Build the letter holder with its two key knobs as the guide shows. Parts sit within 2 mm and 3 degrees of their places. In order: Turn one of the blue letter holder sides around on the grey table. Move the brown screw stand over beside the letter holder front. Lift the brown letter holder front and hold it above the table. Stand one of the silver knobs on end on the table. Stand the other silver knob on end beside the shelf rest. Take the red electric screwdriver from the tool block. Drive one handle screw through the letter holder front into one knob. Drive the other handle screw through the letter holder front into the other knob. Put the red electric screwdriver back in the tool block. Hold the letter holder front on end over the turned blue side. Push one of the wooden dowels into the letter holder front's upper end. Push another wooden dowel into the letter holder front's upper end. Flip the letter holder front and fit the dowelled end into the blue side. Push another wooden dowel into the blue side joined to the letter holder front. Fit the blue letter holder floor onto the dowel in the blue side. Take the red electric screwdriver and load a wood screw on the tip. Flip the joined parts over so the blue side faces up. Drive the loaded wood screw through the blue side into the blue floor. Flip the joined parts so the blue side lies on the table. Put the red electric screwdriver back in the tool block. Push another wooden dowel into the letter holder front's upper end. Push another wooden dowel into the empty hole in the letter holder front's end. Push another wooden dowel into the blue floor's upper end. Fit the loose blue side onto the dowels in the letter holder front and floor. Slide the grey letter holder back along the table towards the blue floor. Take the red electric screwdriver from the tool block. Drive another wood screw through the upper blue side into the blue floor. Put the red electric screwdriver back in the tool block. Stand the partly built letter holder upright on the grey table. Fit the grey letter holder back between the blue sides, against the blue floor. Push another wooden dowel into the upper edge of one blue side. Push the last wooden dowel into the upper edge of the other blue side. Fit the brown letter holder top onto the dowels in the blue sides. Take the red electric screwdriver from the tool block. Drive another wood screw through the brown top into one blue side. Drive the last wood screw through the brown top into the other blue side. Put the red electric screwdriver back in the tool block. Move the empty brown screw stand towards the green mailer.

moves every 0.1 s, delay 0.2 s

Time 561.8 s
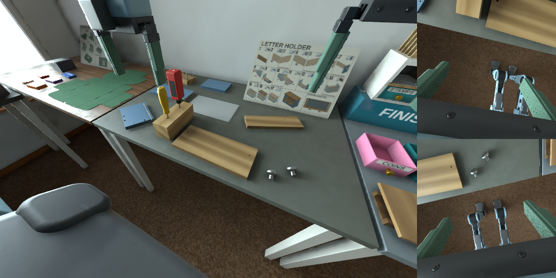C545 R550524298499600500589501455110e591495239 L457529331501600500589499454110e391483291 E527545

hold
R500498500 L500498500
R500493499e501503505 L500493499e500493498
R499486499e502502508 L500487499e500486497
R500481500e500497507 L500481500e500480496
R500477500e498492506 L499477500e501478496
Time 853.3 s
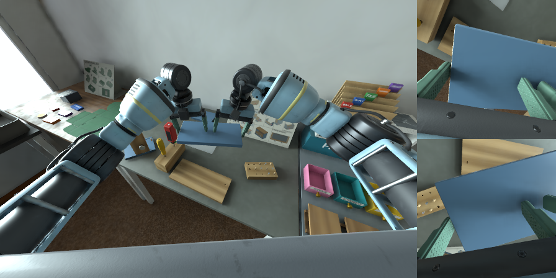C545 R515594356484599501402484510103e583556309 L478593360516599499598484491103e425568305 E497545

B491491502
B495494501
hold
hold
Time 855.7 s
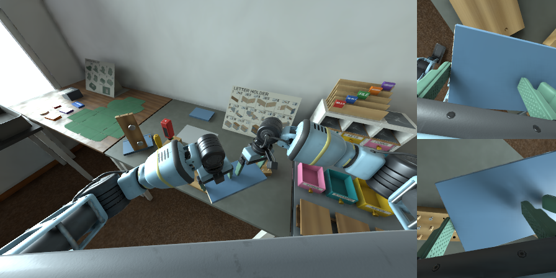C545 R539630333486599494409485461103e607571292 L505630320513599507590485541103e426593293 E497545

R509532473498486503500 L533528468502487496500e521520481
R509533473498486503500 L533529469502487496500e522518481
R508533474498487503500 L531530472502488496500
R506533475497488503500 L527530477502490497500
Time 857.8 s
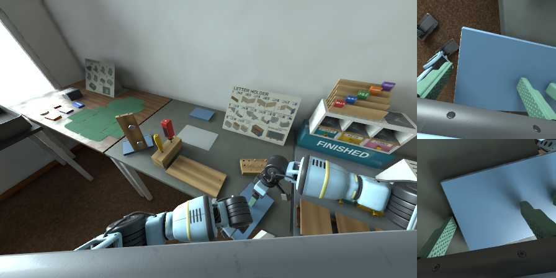C545 R552662320489599490427485434100e614582280 L521663294510599510573486566100e441613273 E497545

R500491500 L500487500
R499482500 L499474501
R499476500 L496463502499499501500e500491511
R499475499 L493457503499498501500e500489513
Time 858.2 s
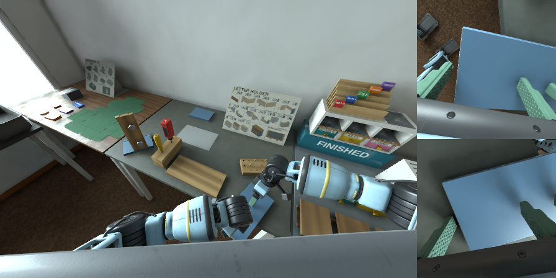C545 R552661320489599490427485434100e615581280 L521660294510599510573486567100e441612273 E497545

R500476500 L491453503499497500500e498488514
R500482499 L488452503499496500500e495480523
R500490500 L487450504500496501500e492469533
L487450504500497501500e492461537
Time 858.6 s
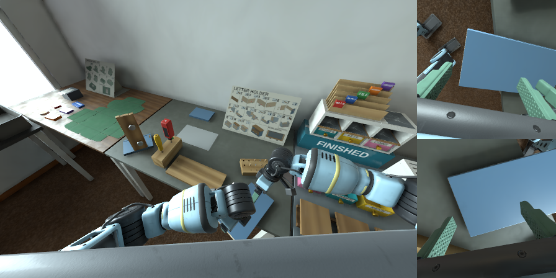C545 R552650320489599490427485434100e617577280 L519642295510599509572487569100e440608278 E497545

L488450504499497501500e491456535
R500500500 L487450504499496501500e491451533
L486450505499496500500e488447530
L483453505499495500500e484446526
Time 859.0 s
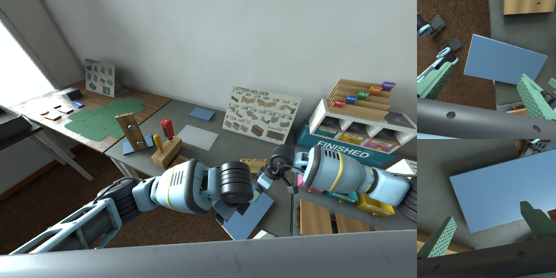C545 R552648320489599490427485434100e617576280 L513620296509599509568487572100e436593293 E497545

L475456507498493501500e476445520
L467463509498491501500e466447513
L459474511498488501500e455451506
L453485512498487501500e448459498
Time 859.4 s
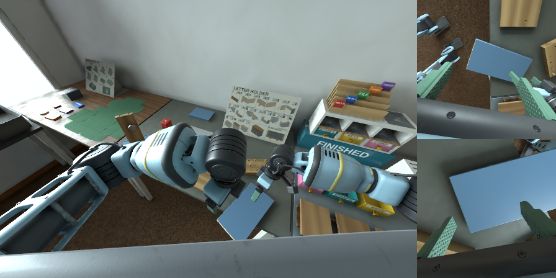C545 R552648320489599490427485434100e617576280 L505600299507599509562489578100e429569304 E497545

L450492513498486501500e447476491
L449497513497485501500e450492485
L449499513497485501500e452500482
L449497513498486501500e455499479
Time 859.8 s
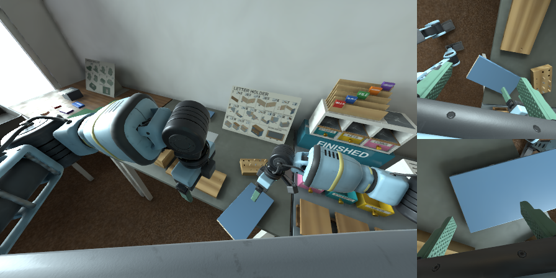C545 R552648320489599490427485434100e617576280 L483591305504600507543492590100e403553302 E497545

L450496513498486501500e457498477
L450494513498486501500
L450494513498486501500
L450493513498485501500
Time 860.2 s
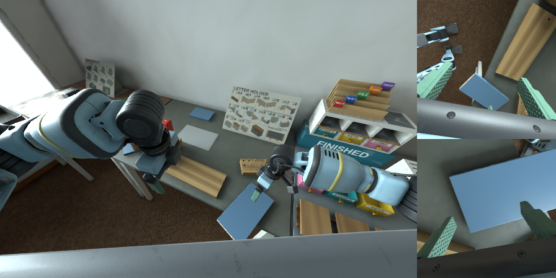C545 R552648320489599490427485434100e617576280 L464590310503600505525495597100e388552295 E497545

L451490513498486501500
L452486513498486501500e473485474
L454480512498487501500e477478476
L458475511499488501500e483480480
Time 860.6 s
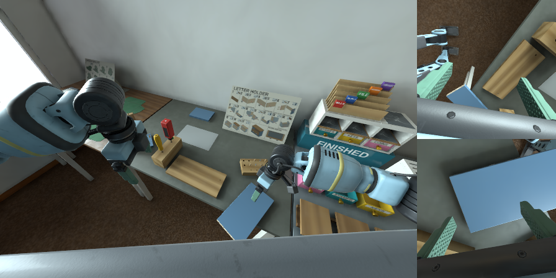C545 R552648320489599490427485434100e617576280 L442587315501600502504498600100e373550283 E497545

L466476509499490501500e489481484
L475481507499493501500e493484489
L487490504
L496498501500499501500
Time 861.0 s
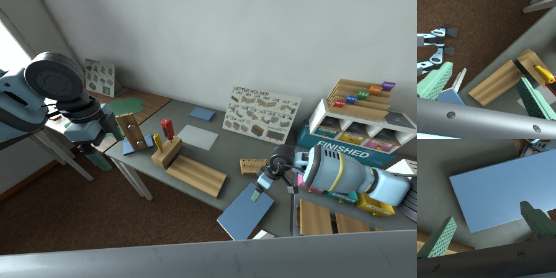C545 R552648320489599490427485434100e617576280 L424577320500600500486500599100e365542274 E497545

hold
hold
hold
hold
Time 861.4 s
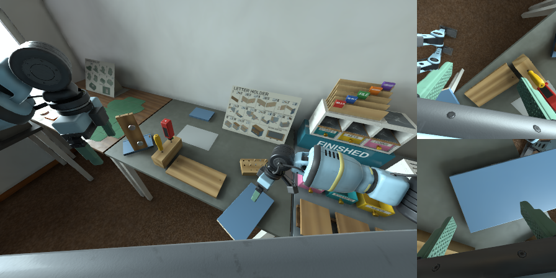C545 R552648320489599490427485434100e617576280 L420574321499600500483500598100e364539272 E497545

hold
B500502497
B500505494
B500508491
L499501500 B499510489
B499513486
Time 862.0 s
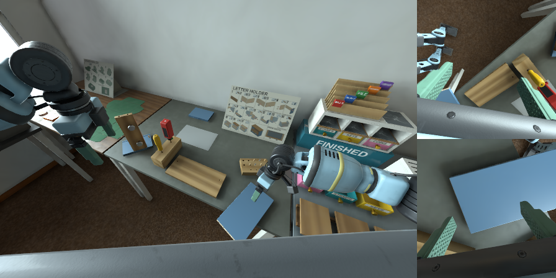C545 R552648320489599490427485434100e617576280 L420574321499600500483500599100e364539273 E497545

B499515482
B499517479
B499520477
B499522475
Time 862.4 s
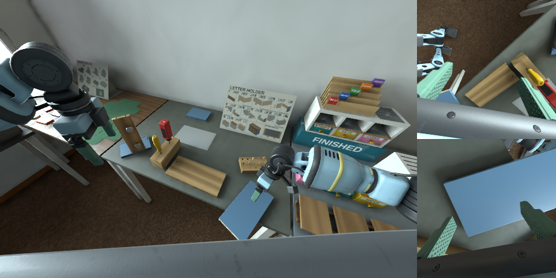C545 R552648320489599490427485434100e617576280 L420574321499600500483500599100e364540273 E497545

B499524472
B499526470
B499528468
B499530466
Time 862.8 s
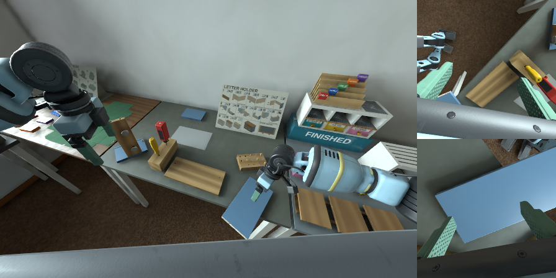C545 R552648320489599490427485434100e617576280 L420575321499600500483500599100e364540273 E497545

B499532464
B499533462
B499534460
B500535458
